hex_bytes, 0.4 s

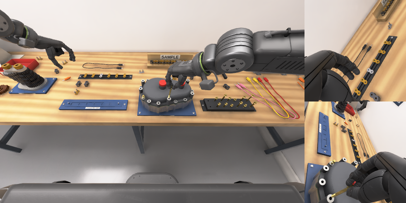R 74 294 292, -9 99 7, -80 -12 59, 0, tips 12 34 104, 20 46 105, 5 46 105, -8 36 47, -18 35 43. L -360 278 416, 1 100 0, -39 0 -92, 46, tips 13 -10 104, 20 -69 105, 5 -68 105, -8 -34 55, -18 -32 50. Base. Head 0 53. Camera 1349, 0 80 60, 100 0 0

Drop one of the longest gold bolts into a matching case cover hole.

8247F08678387657EEFFF8008008008008008008008008008008008008008008008008008008008008006CE800800800800800800800800800800800800800800800800800800800800
